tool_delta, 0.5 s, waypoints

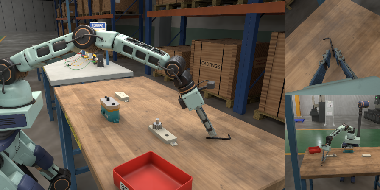R 259 394 766, 51 86 -6, -10 -1 -99, 18. Base. Camera 431, 0 31 95, 100 0 0

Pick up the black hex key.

R492500515500500500500 B500500500
